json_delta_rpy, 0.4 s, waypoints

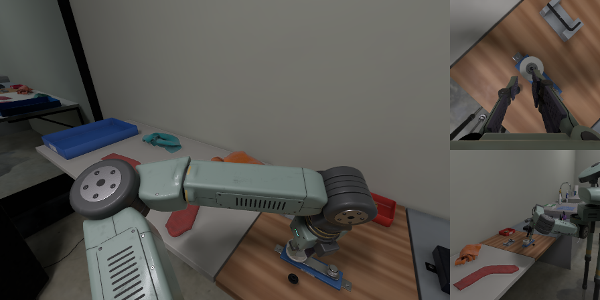R 599 -95 88, 33 7 -94, 39 -92 7, 27. Base. Camera 245 18 523, 87 18 -46, 20 -98 0

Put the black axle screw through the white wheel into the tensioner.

{"arm": {"position": {"x": -10.5, "y": 3.0, "z": 1.0}, "rotation": {"roll": -3.2, "pitch": 5.4, "yaw": 16.8}}}
